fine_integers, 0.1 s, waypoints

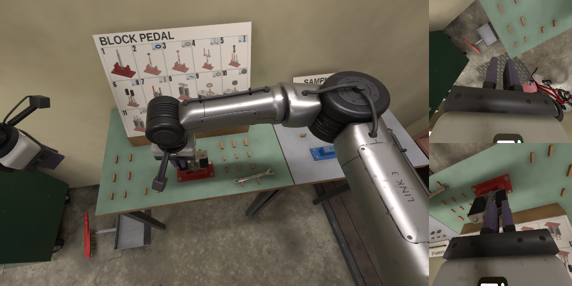R 455 52 139, 0 0 -100, 13 99 0, 10. L 470 345 203, 13 -11 -98, -65 -76 0, 15. Base. Head -8 60. Camera 226 -10 609, 49 -7 -87, -14 -99 0
45532,5211,13873,-2096,-31321,-38,959,47030,34496,20289,28822,-10546,2522,1517,0,0,0,-1444,10492

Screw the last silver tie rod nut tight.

45714,5725,13874,-6783,-30650,-5,805,47012,34525,20331,28826,-10647,2530,1517,12,-10,10,-1439,10492
